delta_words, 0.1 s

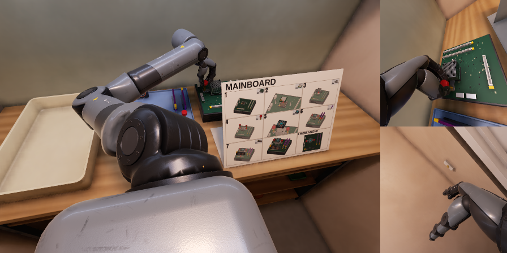R 512 173 -279, 66 4 75, 75 -8 -65, 96, tips 17 -13 122, 29 106 123, 6 107 125, -18 107 121. L 69 458 662, -2 100 1, -77 -1 -64, 16, tips 17 -29 123, 25 -60 124, 6 -63 124, -13 -41 57. Head 79 49. Camera 579, 0 75 66, 100 0 0

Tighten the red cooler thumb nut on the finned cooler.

R away 1 tipaway 0 L away 2 tipnear 1 cw 27 close 15t501483495i499507497m500506497r500500500 E499500
